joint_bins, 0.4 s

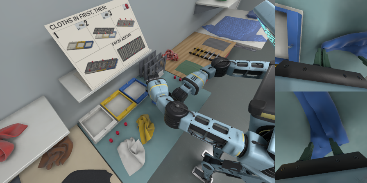R joints 106 -11 -102 68 86 -78 79, 460 125 16, 0 -1 -100, 1 -100 1, 53. L joints 111 15 -101 52 95 -79 -52, 641 150 50, -1 0 -100, -100 -2 1, 2. Torso joints 429. Base. Camera 282 596 821, 50 -42 -76, -71 -69 -9

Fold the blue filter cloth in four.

128 132 128 133 127 128 130 144 128 128 128 128 128 128 128 1 128 128 128 128
